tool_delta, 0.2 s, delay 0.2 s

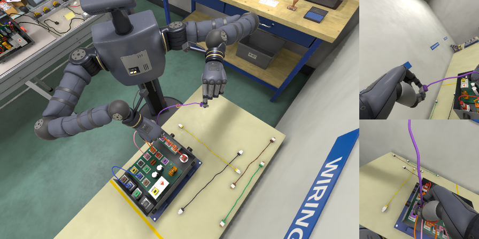R -141 678 274, 12 96 26, 76 8 -65, 0, tips 17 41 125, 18 53 126, 7 45 63, -10 43 56, -22 41 51. L 49 491 298, -12 77 -63, 7 64 77, 5, tips 15 -32 124, 16 -58 126, 6 -45 62, -10 -43 56, -22 -42 51. Base. Camera 862, -7 90 43, 100 8 0

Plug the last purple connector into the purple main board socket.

R488500515500500501500t500514495i501487495m500500500r500500500l501499501 L496506505502500499495t501488497i501511496m500500500r500500500l500500500 B500500500
